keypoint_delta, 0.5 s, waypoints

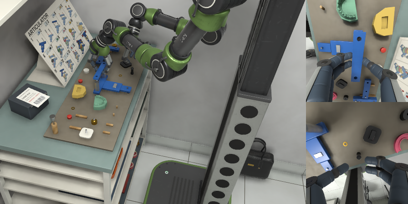R -32 995 1351, 0 100 -1, 44 0 90, 33, tips 0 -26 129, 12 25 131, -12 24 131. L -165 981 1250, 1 100 -2, -97 2 24, 19, tips 0 19 145, 12 -17 145, -12 -17 146. Base. Camera 1947, 5 68 73, 100 -8 0

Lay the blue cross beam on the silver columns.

R500500500497500495501500503t500500500i500500500m500500500 L500506498514500496486500504t500488496i500510496m500509497 B500500500
